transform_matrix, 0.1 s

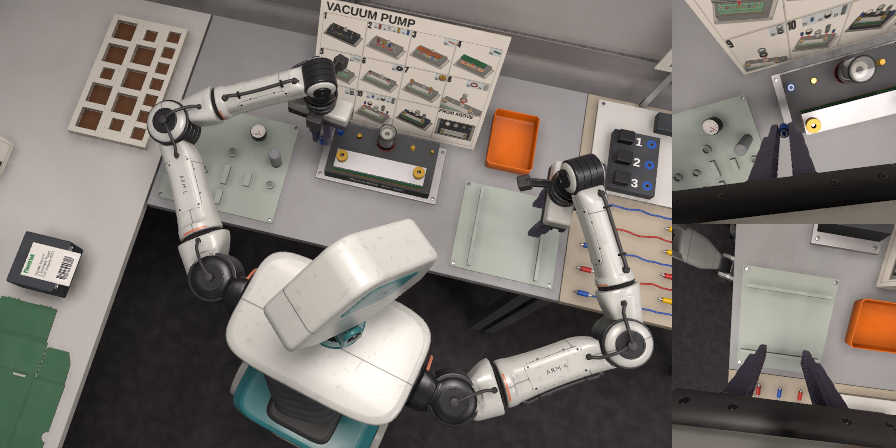R 489 -277 982, 0 0 -100, 98 22 0, 56. L 456 231 976, -1 1 -100, 11 -99 -1, 15. Base. Camera -69 -76 2267, 26 14 -96, 45 -89 -1
right matrix: -0.221 0.975 -0.003 0.489 0.975 0.221 0.000 -0.277 0.001 -0.003 -1.000 0.982; gripper: 0.056
left matrix: 0.994 0.107 -0.006 0.456 0.107 -0.994 0.007 0.231 -0.005 -0.008 -1.000 0.976; gripper: 0.015
base: 0.000 0.000 0.000

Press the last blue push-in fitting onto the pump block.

right matrix: -0.221 0.975 -0.003 0.490 0.975 0.221 0.003 -0.277 0.003 -0.003 -1.000 0.982
left matrix: 0.994 0.107 0.003 0.479 0.107 -0.994 0.003 0.185 0.004 -0.003 -1.000 0.981; gripper: 0.000
